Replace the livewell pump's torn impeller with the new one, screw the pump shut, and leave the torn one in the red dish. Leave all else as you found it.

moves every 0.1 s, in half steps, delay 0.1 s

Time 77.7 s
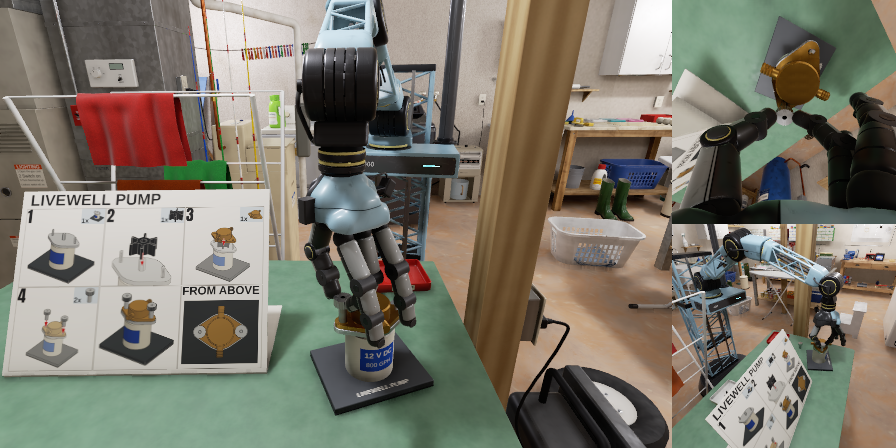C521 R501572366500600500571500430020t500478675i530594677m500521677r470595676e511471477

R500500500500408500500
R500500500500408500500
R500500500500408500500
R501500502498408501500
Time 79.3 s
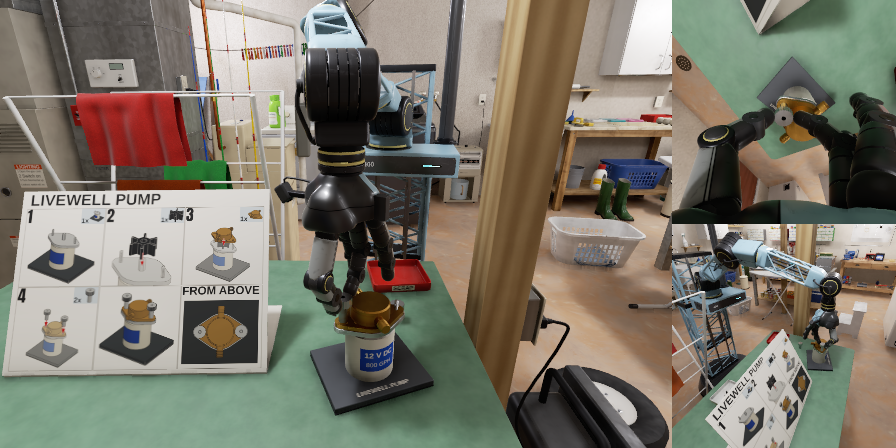C521 R501572366500600500551500586025t500475675i530594677m500523677r470595676e499476479

R502500499500564500500m500500499
R502498499500584500500t500498500i500514493m500501500r500514493
R500498500500590500500i500517491m500502501r500519489
R498500501500592500500t500498500i500520488r500518489
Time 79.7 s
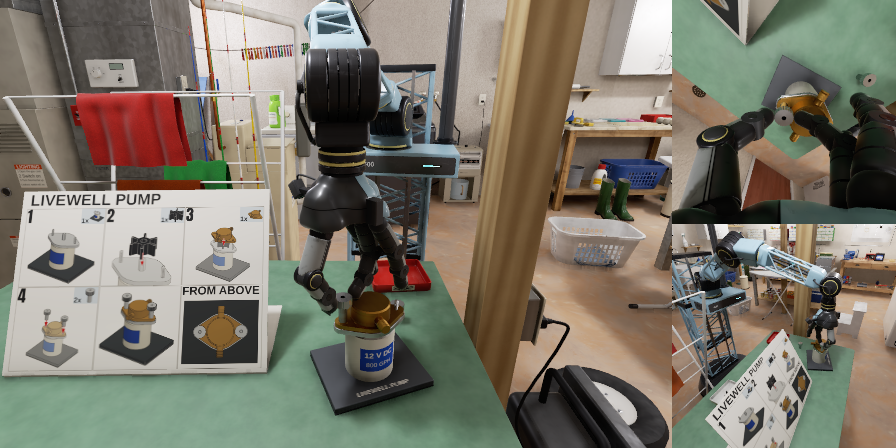C521 R501572366500600500579500562027t500474675i530597675m500524676r470598675e502474478

R500500500500594500500t500498500i500516489r500515489
R500498500500594500500i500513490r500512491
R500498500500594500500i500508493r500509493
R500500500500594500500
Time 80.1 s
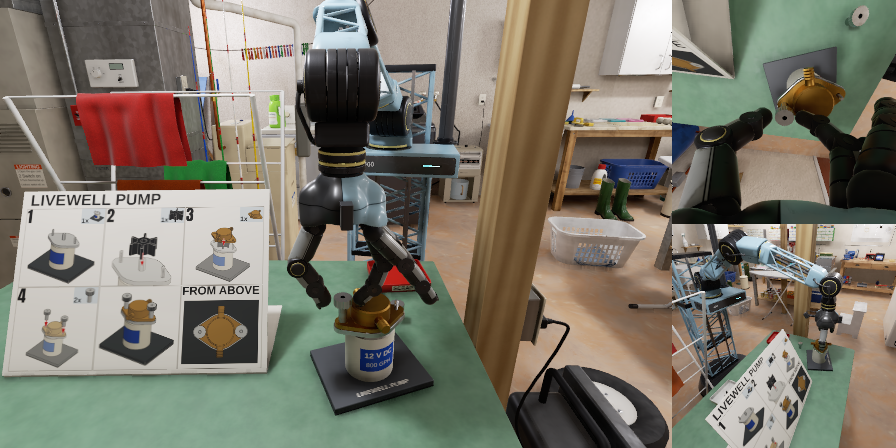C521 R501572366500600500600500500031t500472675i530620661m500526678r470620661e506472478

R500500500502594499500i500502498
R500500500502594499500i500502499
R499500503500594500500
R501500502500594500500
